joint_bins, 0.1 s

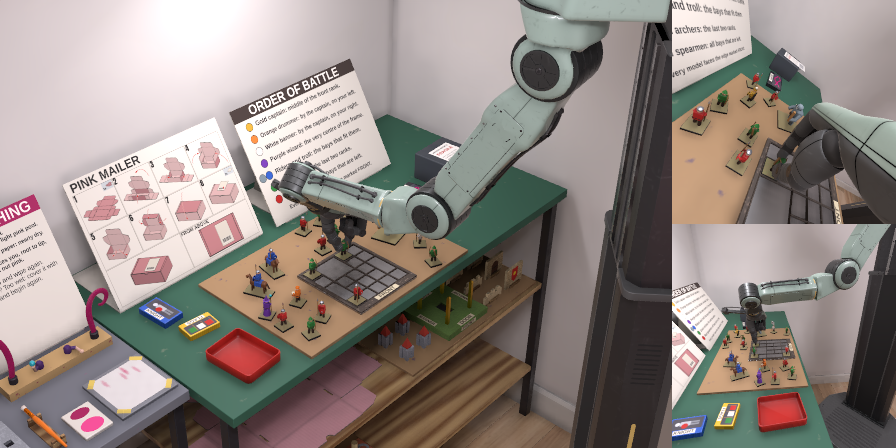R joints 31 24 62 -39 -96 103, 457 -387 57, -4 -4 -100, -70 -71 6, 0, tips 20 42 149, 22 70 151, 8 54 75, -13 52 68. Torso joints 782. Base. Camera 287 1518 1370, 8 -83 -55, -100 -9 -1

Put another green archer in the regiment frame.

128 128 128 128 128 127 0 128 125 129 128 131 129 128 128 128 128 128 128 128 128 128 128
